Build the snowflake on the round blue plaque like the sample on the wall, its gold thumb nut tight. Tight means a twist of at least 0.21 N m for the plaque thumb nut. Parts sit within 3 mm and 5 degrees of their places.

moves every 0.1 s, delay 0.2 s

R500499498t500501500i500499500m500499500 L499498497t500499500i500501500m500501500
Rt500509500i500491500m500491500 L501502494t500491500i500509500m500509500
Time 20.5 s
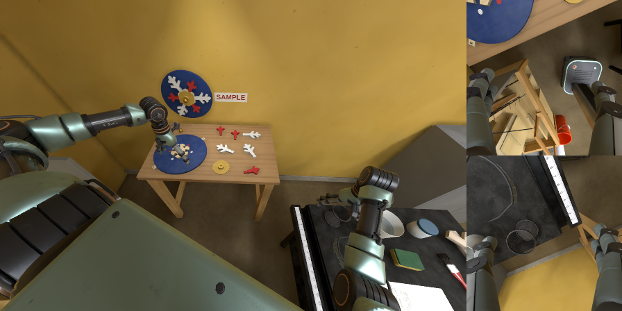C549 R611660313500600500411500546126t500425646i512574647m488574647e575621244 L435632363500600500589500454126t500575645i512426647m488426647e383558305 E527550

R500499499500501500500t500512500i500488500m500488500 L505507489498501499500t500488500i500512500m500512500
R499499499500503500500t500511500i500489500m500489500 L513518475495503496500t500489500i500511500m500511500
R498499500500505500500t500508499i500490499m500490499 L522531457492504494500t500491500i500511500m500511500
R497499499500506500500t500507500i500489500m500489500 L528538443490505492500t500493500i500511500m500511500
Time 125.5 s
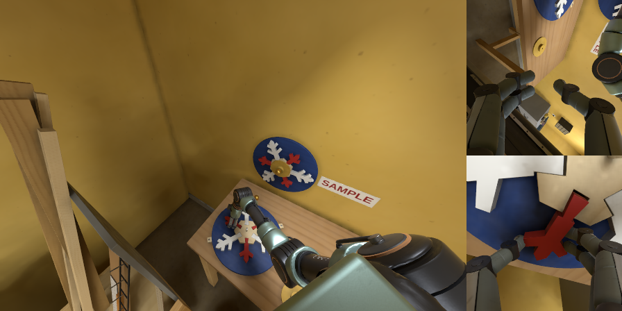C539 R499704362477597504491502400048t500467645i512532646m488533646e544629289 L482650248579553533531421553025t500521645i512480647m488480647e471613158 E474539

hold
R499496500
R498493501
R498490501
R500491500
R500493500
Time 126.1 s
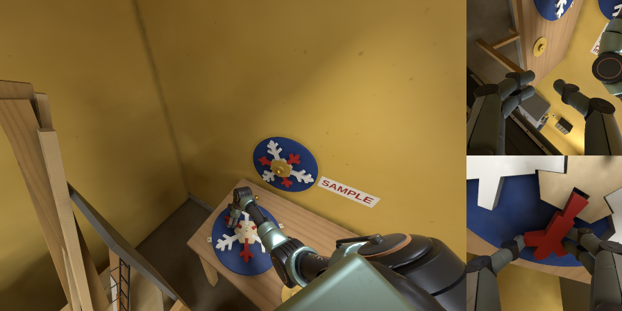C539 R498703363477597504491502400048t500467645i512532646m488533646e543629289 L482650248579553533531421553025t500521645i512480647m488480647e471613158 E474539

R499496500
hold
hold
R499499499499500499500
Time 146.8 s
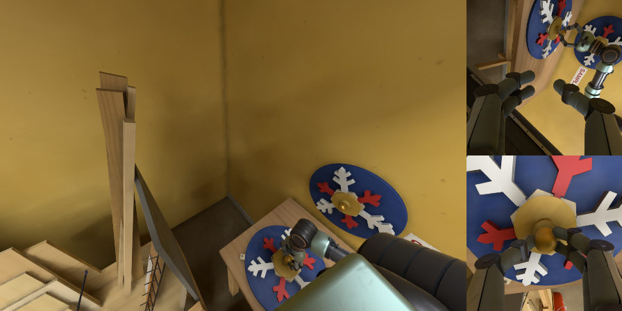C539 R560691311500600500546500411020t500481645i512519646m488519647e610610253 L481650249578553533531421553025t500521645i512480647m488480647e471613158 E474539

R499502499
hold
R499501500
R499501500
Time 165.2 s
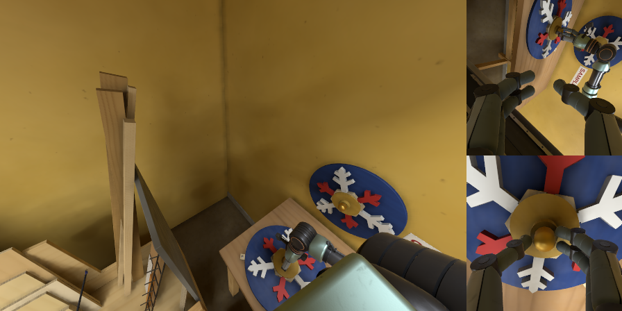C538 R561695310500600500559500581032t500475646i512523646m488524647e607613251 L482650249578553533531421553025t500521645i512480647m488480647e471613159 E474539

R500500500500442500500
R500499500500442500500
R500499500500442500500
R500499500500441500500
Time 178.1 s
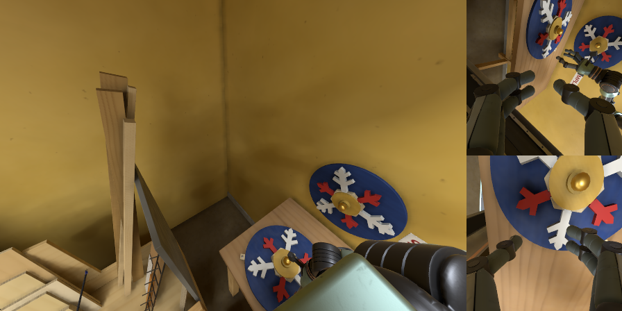C538 R562675286500600500567500574059t500461646i512538647m488538647e628582258 L481650249578553533531421553025t500521645i512480647m488480647e471613159 E474539

hold
hold
hold
hold
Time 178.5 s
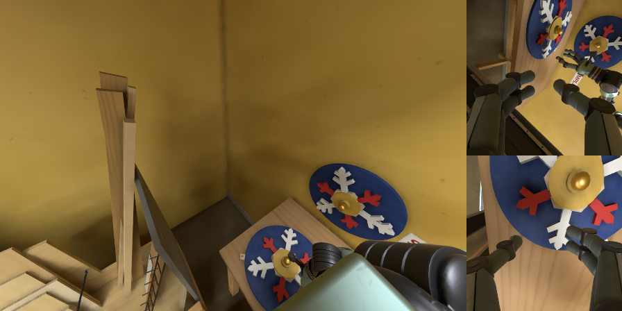C538 R562675286500600500568500574060t500461646i512538647m488538647e628582258 L481650249578553533531421553025t500521645i512480647m488480647e471613159 E474539

hold
hold
hold
hold
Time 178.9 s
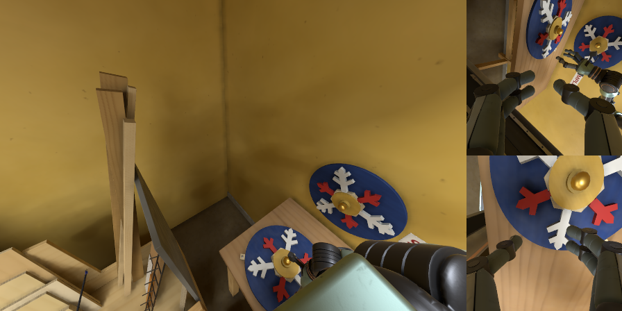C538 R562675286500600500568500574060t500461646i512538647m488538647e628582258 L481650249578553533531421553025t500521645i512480647m488480647e471613159 E474539

done
